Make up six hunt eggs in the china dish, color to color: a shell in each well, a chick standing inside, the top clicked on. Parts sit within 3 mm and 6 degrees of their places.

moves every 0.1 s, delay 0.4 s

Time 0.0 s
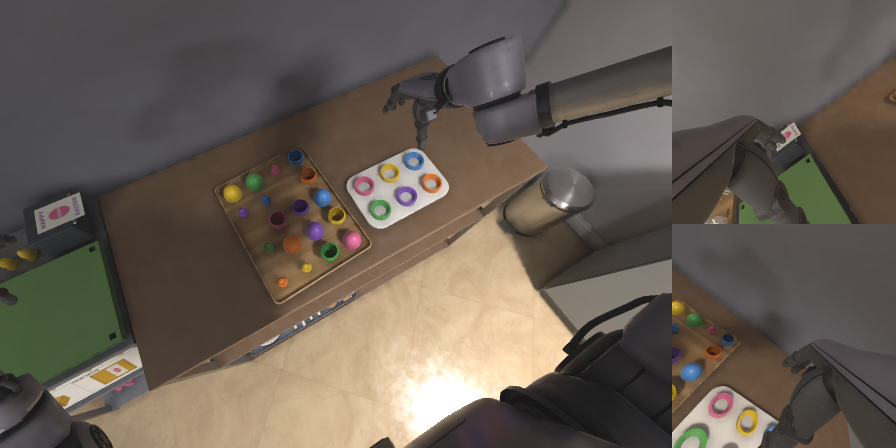C568 R536620356500600500451500587096t515488623i526605624m505606625r484606622l460602603e610529299 L354624278500600500549500413096t515512623i526395624m505394625r484394622l460398603e406625208

hold
R500498500 L500498500
R500492500e500492500 L500492500e500492500
R500484500e500483500 L500484500e500483500
R500476500e500476500 L500476500e500476500
R500472500e500474498 L500473500e499475501
R500472500e500474498 L500472500e499475502
R500476501e500477499 L500475500e499477501
R500479500e500479500 L500478500e500478500
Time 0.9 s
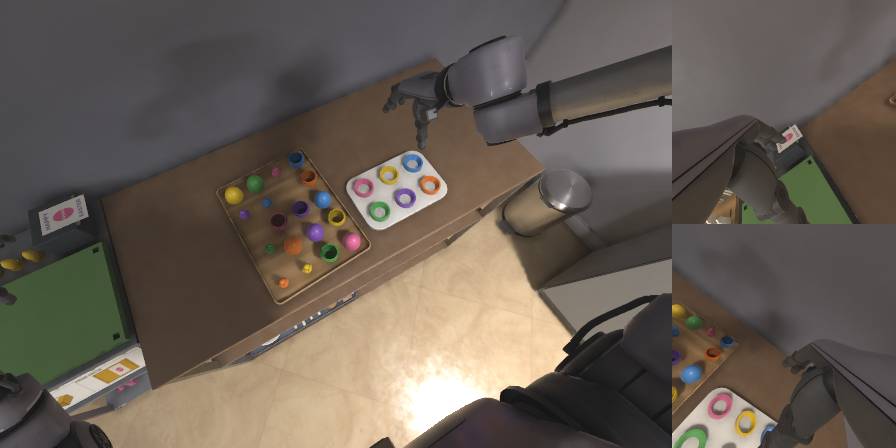C568 R537615355500600500451500587096t515488623i526605624m505606625r484606622l460602603e611525297 L355619278500600500549500413096t515512623i526395624m505394625r484394622l460398603e406622207

R500479500e500478500 L500479500e500478500
R500479500e500478500 L500479500e500478500
R500478500e500478500 L500479500e500478500
R500480500e500479501 L500480500e500479499
R500484500e500481503 L500485500e502481498
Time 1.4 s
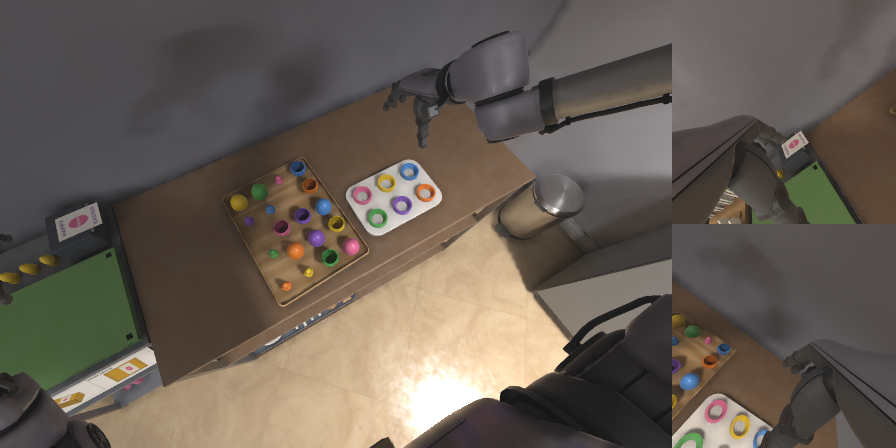C566 R535613358500600500452500588096t515488623i526605624m505606625r484606622l460602603e608524299 L352617283500600500548500412096t515512623i526395624m505394625r484394622l460398603e402620212

R500492500e500489503 L500492500e502489498
hold
hold
hold
hold
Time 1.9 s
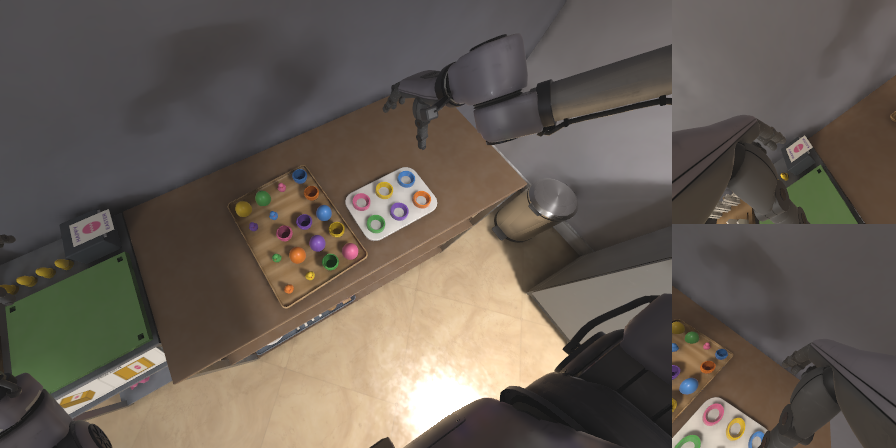C567 R537615358500600500450500587096t515488623i526605624m505606625r484606622l460602603e611525300 L356620279500600500550500413096t515512623i526395624m505394625r484394622l460398603e407622209

hold
B500500506
B499500518
B497500533
B496499548
B495499560
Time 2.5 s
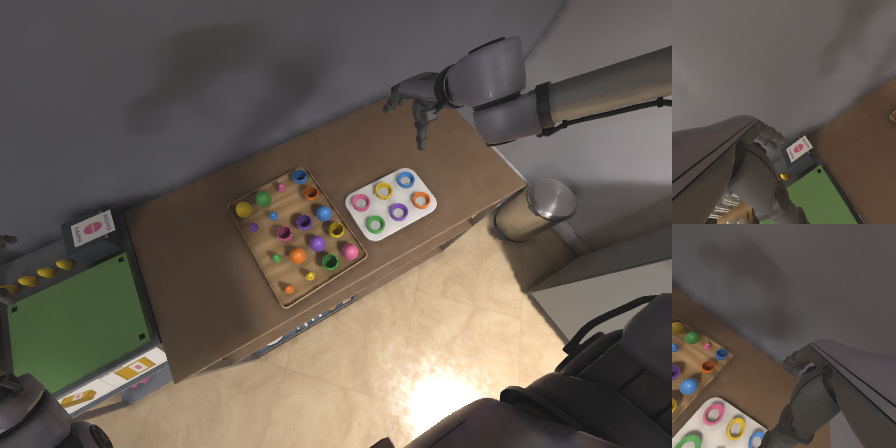C567 R537616358500600500450500587096t515488623i526605624m505606625r484606622l460602603e611526301 L356621279500600500550500413096t515512623i526395624m505394625r484394622l460398603e407622209

B494499570
B494499574
B494499576
B494499577
B494499572
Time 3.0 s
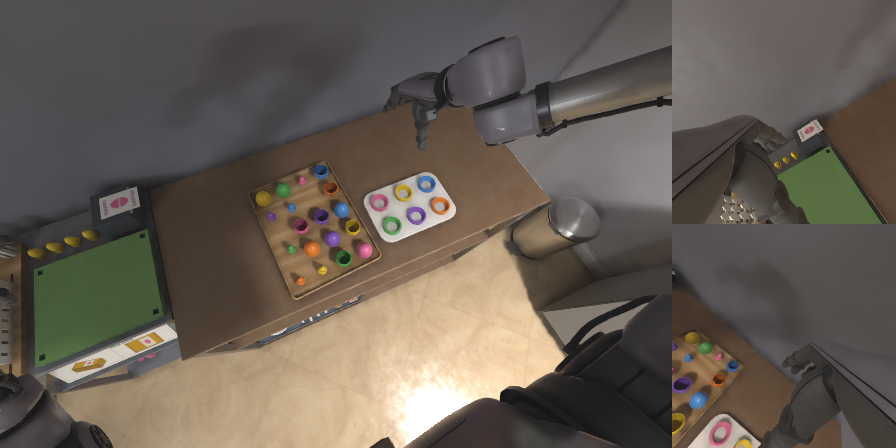C567 R534616356500600500451500587096t515488623i526605624m505606625r484606622l460602603e606525300 L352620278500600500549500413096t515512623i526395624m505394625r484394622l460398603e404621205

B494499565
B495499552
B497500539
B498500525
hold
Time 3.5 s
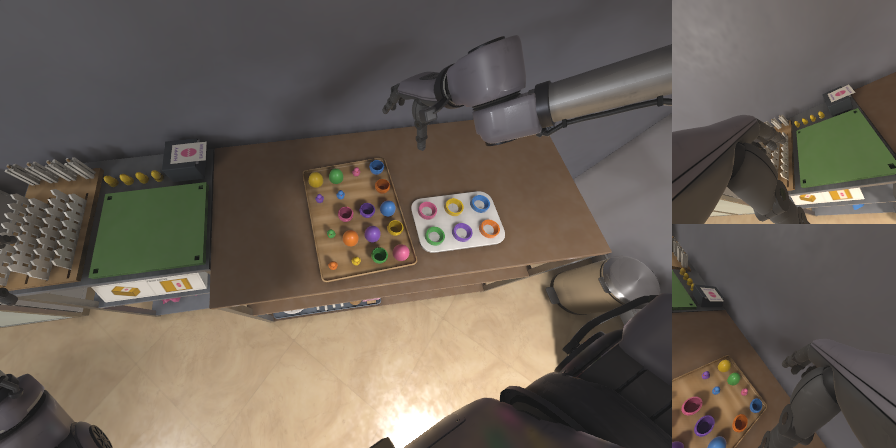C567 R532617355500600500450500586096t515488623i526605624m505606625r484606622l460602603e606526298 L351622275500600500550500414096t515512623i526395624m505394625r484394622l460398603e403623205

hold
hold
hold
hold
hold
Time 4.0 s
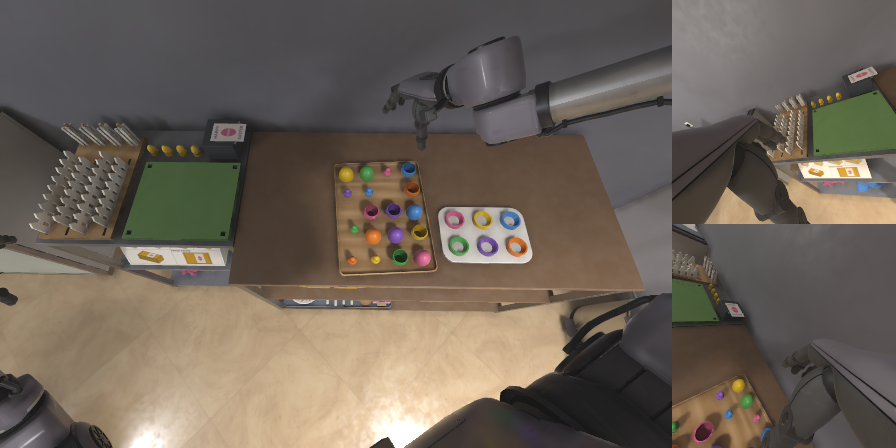C568 R537612355500600500451500587096t515488623i526605624m505606625r484606622l460602603e611521297 L355617277500600500549500413096t515512623i526395624m505394625r484394622l460398603e407618206

hold
Rr501490501l500498501
Rr504458494l505476507
Rr505437467l511447495
Rr503450447l512440467
Rr501479458l507463454
Rr500497480l501490466
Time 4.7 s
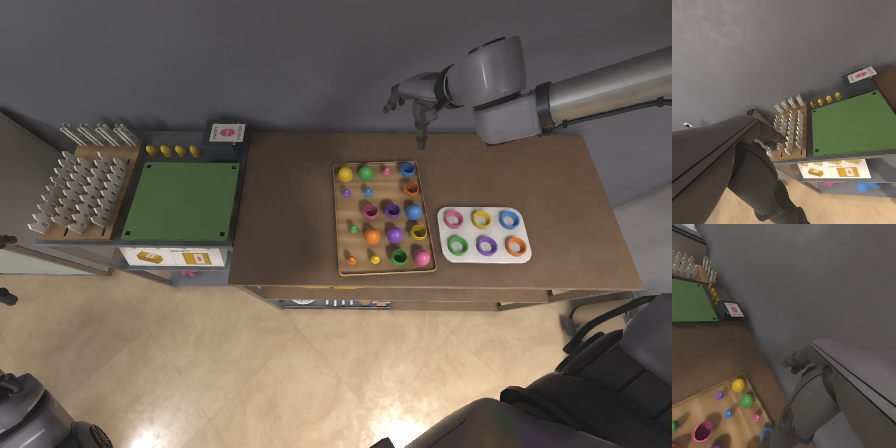C568 R537612355500600500451500587096t515488623i526605624m505606625r484606622l460602603e611522297 L355617277500600500549500413096t515512623i526395624m505394625r484394622l460398603e407618206

Rr500499493l499502485
Rr500500495l500501494
R501501500
R503503500500499500500
R506506500500498500500
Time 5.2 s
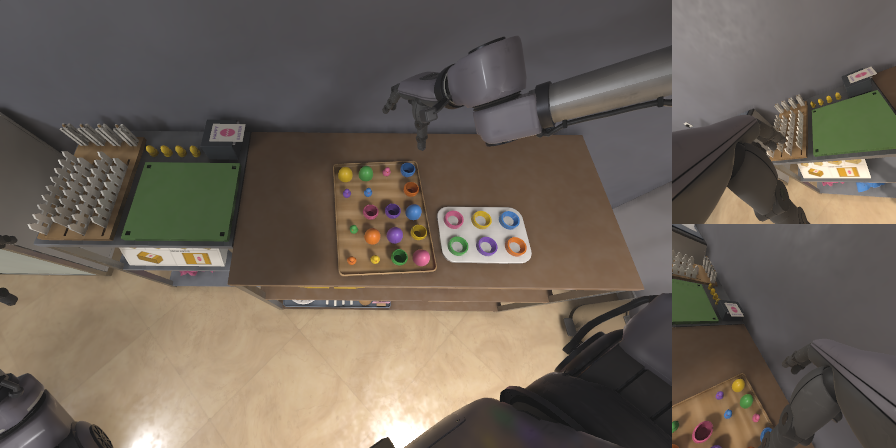C568 R537612355500600500451500587096t515488623i526605624m505606625r489540571l473537566e611522297 L355617277500600500549500413096t515512623i526395624m505394625r484394622l460398603e407618206

R510511501500497500500
R514516500500496500500
R518521499499495499500
R521526498499494499500
R523530496500494499500
